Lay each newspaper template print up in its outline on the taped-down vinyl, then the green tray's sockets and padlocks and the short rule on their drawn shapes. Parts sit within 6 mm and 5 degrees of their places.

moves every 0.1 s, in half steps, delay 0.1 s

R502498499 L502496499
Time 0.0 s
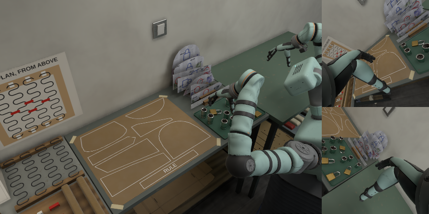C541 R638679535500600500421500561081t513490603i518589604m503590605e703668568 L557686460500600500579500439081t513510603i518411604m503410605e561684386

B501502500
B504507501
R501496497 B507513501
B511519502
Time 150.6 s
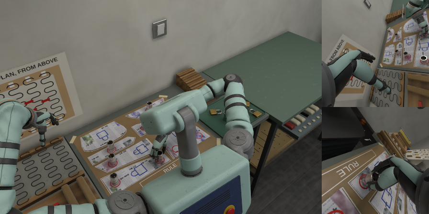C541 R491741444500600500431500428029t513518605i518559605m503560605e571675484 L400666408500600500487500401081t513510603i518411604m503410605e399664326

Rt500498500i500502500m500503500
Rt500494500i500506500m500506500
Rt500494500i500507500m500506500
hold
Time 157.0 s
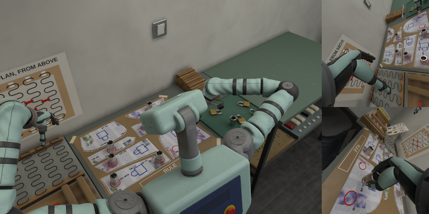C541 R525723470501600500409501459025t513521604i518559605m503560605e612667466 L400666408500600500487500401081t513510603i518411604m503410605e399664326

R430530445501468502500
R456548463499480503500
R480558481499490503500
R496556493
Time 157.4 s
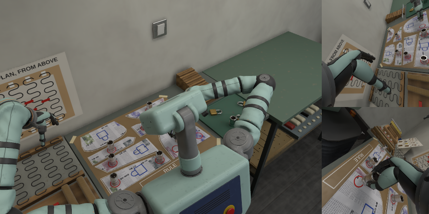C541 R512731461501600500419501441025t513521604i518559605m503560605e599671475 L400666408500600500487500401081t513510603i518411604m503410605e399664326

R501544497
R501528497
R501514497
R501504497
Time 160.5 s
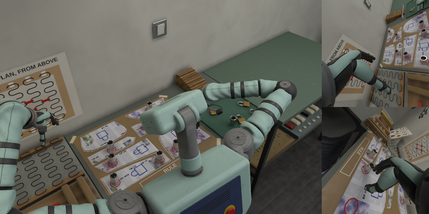C541 R534726472499600500405499470044t513511605i517567605m504568605e622668455 L400666408500600500487500401081t513510603i518411604m503410605e399664326

R614498559499548498500
R616498558499548498500e544506420
R617500560501548497500
R617500560501548497500
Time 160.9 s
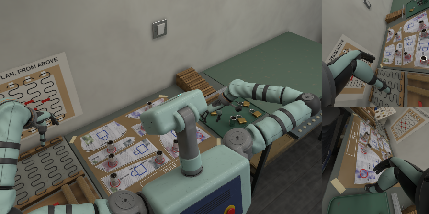C541 R556726484499600500400499502044t513511605i517567605m504568605e632668440 L400666408500600500487500401081t513510603i518411604m503410605e399664326

R612498556501544497500
R599500549501540497500
R577508539501532497500
R552522526501522497500
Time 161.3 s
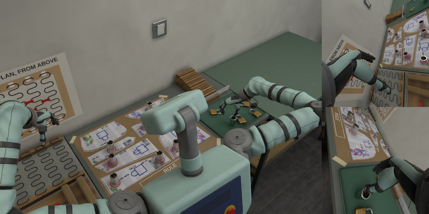C541 R578727496499600500406500533044t513511605i517567605m504568605e636668428 L400666408500600500487500401081t513510603i518411604m503410605e399664326

R528526514502512499500
R512520505
R504512500
hold
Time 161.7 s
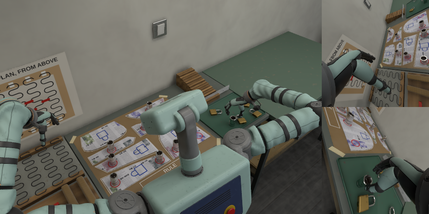C541 R584732499500600500408500540044t513511605i517567605m504568605e636668428 L400666408500600500487500401081t513510603i518411604m503410605e399664326

hold
hold
R501514497t500505500i500495500m500495500
R502530496e500510512
R502530499t500505500i500495500m500495500e500510512
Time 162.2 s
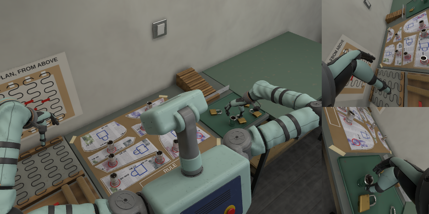C541 R584734498500600500408500540042t513512605i517566605m504567605e636668428 L400666408500600500487500401081t513510603i518411604m503410605e399664326

R502526499t500505500i500495500m500495500
R501518497t500504500i500495500m500495500
R501508497t500504500i501500500m500495500
R501502497t500500499i500499500m500499500
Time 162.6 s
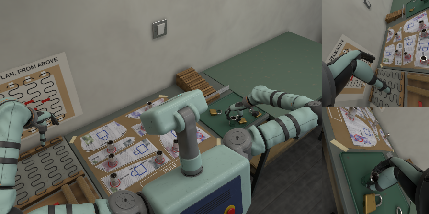C541 R584740498500600500408500540030t513518605i517560605m504560605e636670430 L400666408500600500487500401081t513510603i518411604m503410605e399664326

Rt500506498i500496499m500499499
Rt501512497i500492498m500497498
hold
Rm500496499
hold
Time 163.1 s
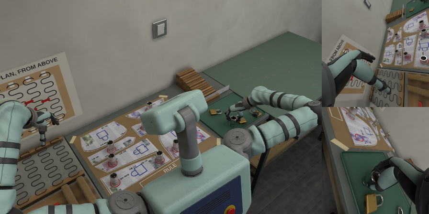C541 R584741498500600500408500540027t513519604i518559605m504559605e636670430 L400666408500600500487500401081t513510603i518411604m503410605e399664326

R501492497i499494499
R499466498
R494438497500498500500
R469420486500490500500
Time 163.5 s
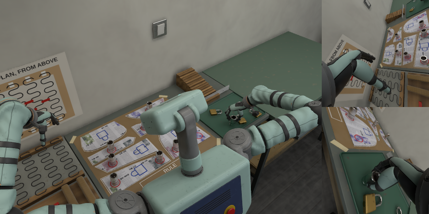C541 R584736498500600500408500540027t513519604i518559605m504559605e636669428 L400666408500600500487500401081t513510603i518411604m503410605e399664326

R439418473500480500500t501512498i500492498
R410444463500470500500t501513497i500491498m500495499
R391476458500464500500t501515497i500490498
R386494457498462501500
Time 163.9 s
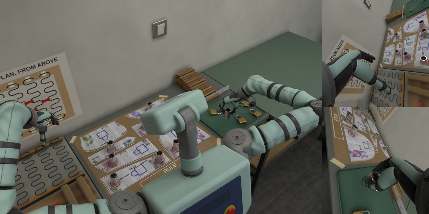C541 R568723492501600501403501523027t513520604i518559605m503559605e634667433 L400666408500600500487500401081t513510603i518411604m503410605e399664326

R387500454498462501500t501516496i499490497m500494498
R396510455499466503500
R412524463499470503500
R442544475501480502500
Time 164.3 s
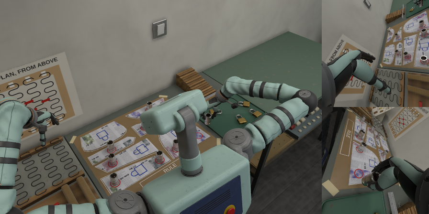C541 R547724484501600500400501499026t513520604i518558605m503559605e629667445 L400666408500600500487500401081t513510603i518411604m503410605e399664326

R472558486501490502500
R492556493
R501546497
R501532497
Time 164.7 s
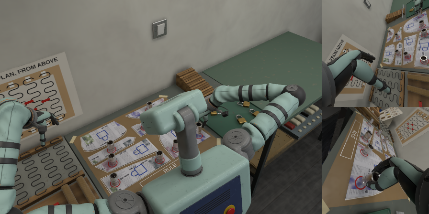C541 R539736481500600500401500489026t513520604i518558605m503559605e623669454 L400666408500600500487500401081t513510603i518411604m503410605e399664326

R501516497
hold
R502498499
hold
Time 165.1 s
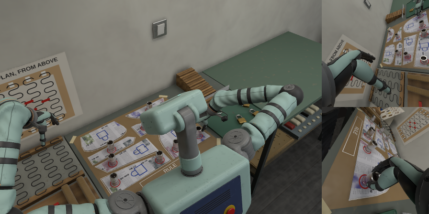C541 R539741481500600500401500489026t513520604i518558605m503559605e622669456 L400666408500600500487500401081t513510603i518411604m503410605e399664326

hold
Rt500512497i500492498m501495498
Rt500504500i500497500m500498500
Rt500499500i500501500m500501500
Rt500499500i500501500m500501500
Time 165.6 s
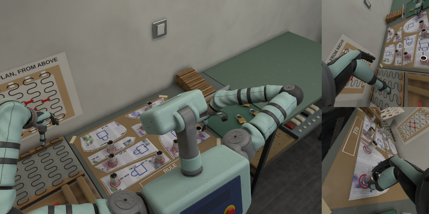C541 R539741481500600500401500489028t513519605i518559605m503559605e622669456 L400666408500600500487500401081t513510603i518411604m503410605e399664326

Rt500499500i500502500m500502500
Rt500498500i500502500m500503500
R501498497t500494500i500506500m500506500
Rt500491500i500509500m500508500
Rt500493500i500507500
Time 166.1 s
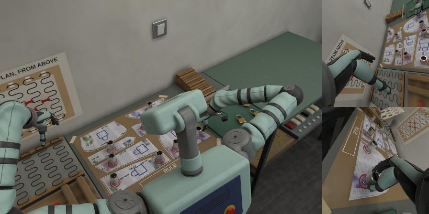C541 R539741481500600500401500489040t513513605i518566605m503566605e622669456 L400666408500600500487500401081t513510603i518411604m503410605e399664326

hold
hold
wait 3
R502492499
R502464499
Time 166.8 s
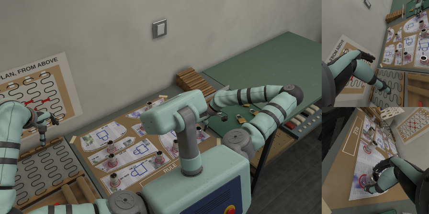C541 R539741481500600500401500489047t513509605i518569605m503569605e622669456 L400666408500600500487500401081t513510603i518411604m503410605e399664326

R506438503500504500500
R531432522504522500500
R556442542509544500500e536496443
R575466556511560499500
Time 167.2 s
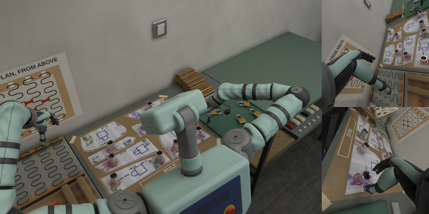C541 R545728486501600504400500507048t513509605i518569605m503569605e628667446 L400666408500600500487500401081t513510603i518411604m503410605e399664326

R587488564511568499500
R590496569511570496500
R588496570512570493500
R588498570511570491500
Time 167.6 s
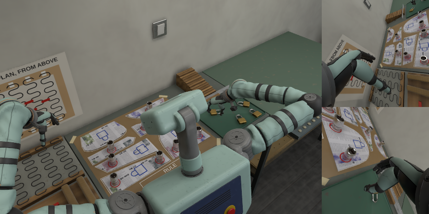C541 R564726501507599510417500556048t513509605i518569605m503569605e632665435 L400666408500600500487500401081t513510603i518411604m503410605e399664326

R590498569510572490500e496492498
R590498569510572490500e494498513
R589498571509570488500e490498527
R589498571507570484500e484502541
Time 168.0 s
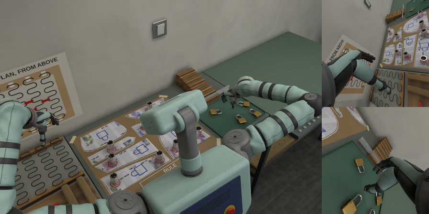C541 R584726517519598508458501591048t513509605i518569605m503569605e631663437 L400666408500600500487500401081t513510603i518411604m503410605e399664326

R589498571506572485500
R587498572503572485500
R583504570503568485500
R566528555502554487500
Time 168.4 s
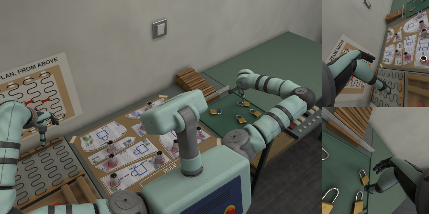C541 R602726531529596498504501600048t513509605i518569605m503569605e628665445 L400666408500600500487500401081t513510603i518411604m503410605e399664326

R546554536500536491500
R523558517502518495500
R506552503
R501536497
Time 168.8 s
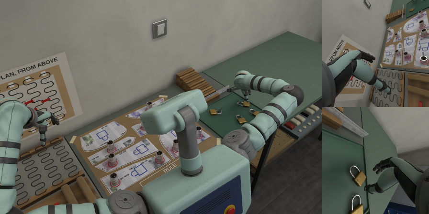C541 R610737538532594491528500596048t513509605i518569605m503569605e623670455 L400666408500600500487500401081t513510603i518411604m503410605e399664326

R498520497499500498500
R499508498
hold
hold
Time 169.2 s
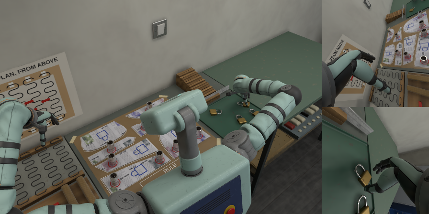C541 R610742538533594490528500596048t513509605i518569605m503569605e622671457 L400666408500600500487500401081t513510603i518411604m503410605e399664326

hold
R499506498t500506500i500495500m500495500
R499516498
R499516498i500495500m500495500
R501512497t500504500i500495500m500495500
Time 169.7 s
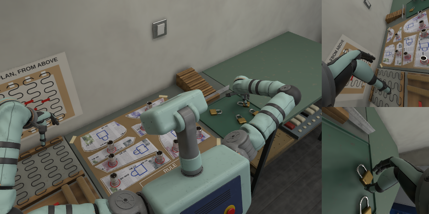C541 R610744538533594490528500596040t513513605i518566605m503566605e621672458 L400666408500600500487500401081t513510603i518411604m503410605e399664326

R501508497t500504500i500495500m500495500
R501506497t500499500i499500500m500495500
R501504497t501504499i499497499m500499499
Rt501512498i499493499m500497499
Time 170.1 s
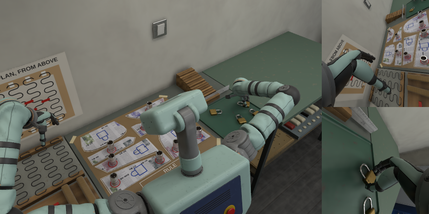C541 R610746538533594491528500596036t512514605i518564606m503562605e621672459 L400666408500600500487500401081t513510603i518411604m503410605e399664326

Rt501508499i500495500m501499500
Rt501508499i500495500m501498500
Rt501509499i500494499
Rt501510499m500497500
R501496497t501511498i500493498m500497499
R499470498t501513498i500492499
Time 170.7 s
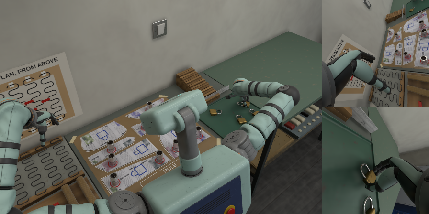C541 R610746538533594491528500596035t512515605i518563605m503562605e621672459 L400666408500600500487500401081t513510603i518411604m503410605e399664326

R491438496500496500500
R462416485501486502500t501515497i500489498m500495499
R428416474500474500500t501516496i500488497
R399444468500462500500t501517496i499487497m500494499
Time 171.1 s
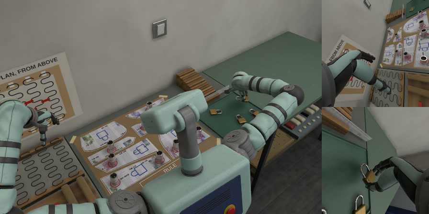C541 R602731535534594494517500599034t513516604i518563605m503561605e623668454 L401665408500600500487500401081t513510603i518411604m503410605e399664326

R379478465500456500500
R374496464498454501500t502519495i499486497
R373498462498452501500t502517496i500488498m500494499
R374498461498452501500t501509498i500494499m500494499
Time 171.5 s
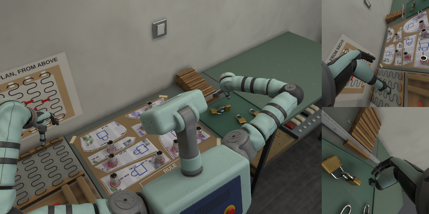C541 R575729528534594506482500598007t514533600i517550603m503556604e621669457 L400666408500600500487500401081t513510603i518411604m503410605e399664326

R379498461498454501500t499490504i500506502m500501501
R423500474500472500500t498492505i500503503m500498502
R473500490501490502500t499495503
R496498498499498503500t499502501i500498501m500496501
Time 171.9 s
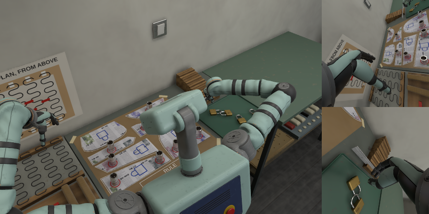C541 R558729523533594514462500593013t513528604i517553605m503554605e618671461 L400666408500600500487500401081t513510603i518411604m503410605e399664326

Rt500505500i500494500m500494500
Rt500505500i500494500m500494500
Rt500505500i500494500m500494500
Rt500501500m500498500
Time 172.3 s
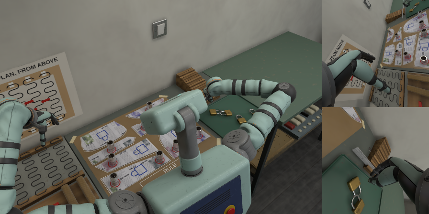C541 R558729523532594513462500592002t513532604i517547606m503547606e618671461 L400666408500600500487500401081t513510603i518411604m503410605e399664326

R519490496500504500500t500491500i500507499m500508499
R544480493500510500500t500485500i500514500m500514500
R575482487500518500500t500482500i500518500m500518500
R606494484500524500500t500481500i500519500m500515500
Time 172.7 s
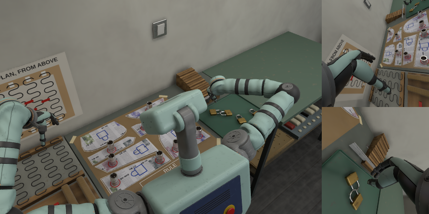C541 R567726522533594511469500595025t513521605i517558606m503558606e622668455 L400666408500600500487500401081t513510603i518411604m503410605e399664326

R595522485500520500500t500485500i500514500m500514500
R561552491500514500500
R530562497
R509554500
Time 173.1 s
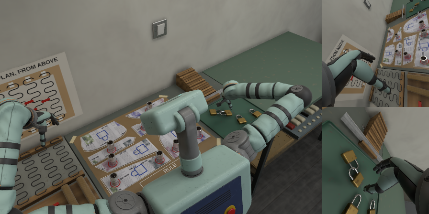C541 R582734520533594507479500598052t513507605i517571606m503571606e626665449 L400666408500600500487500401081t513510603i518411604m503410605e399664326

R502536499
R501520497
R502508495
R501500497
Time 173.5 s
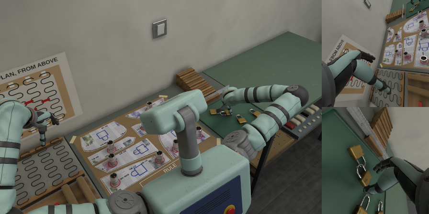C541 R582742520533594507480500598053t513506605i517572606m503572606e625667451 L400666408500600500487500401081t513510603i518411604m503410605e399664326

hold
hold
R498502497498508513500t500501500m500499500
R494506494496512525500t500505500i500496500m500495500
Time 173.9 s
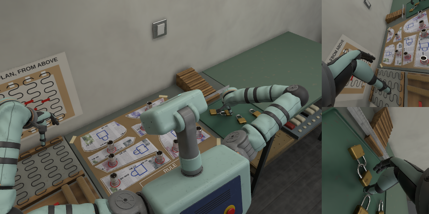C541 R582743520530595506482500598053t513506605i517572606m503572606e625667451 L400666408500600500487500401081t513510603i518411604m503410605e399664326

R497512495496508518500
R501514497t500504500m500495500
R501512497t500504500i500495500m500495500
R501508497t500504500m500494500
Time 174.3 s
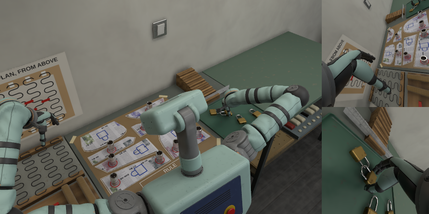C541 R581746519522597503486500599044t513511605i517568606m503567606e625667451 L400666408500600500487500401081t513510603i518411604m503410605e399664326

Rt500504500i500495500m500499500
R501498497t500504500i500494500
Rt500499500i500494500
Rt500506499i500495499m500496499
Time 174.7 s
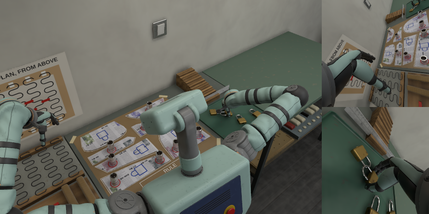C541 R581747519522597503485500599038t513513605i517563606m503565606e625667452 L400666408500600500487500401081t513510603i518411604m503410605e399664326

Rt501514497i500491497m500493498
Rt502521495i500488497m501492498
R500492500
R499464498i499487497m500493498
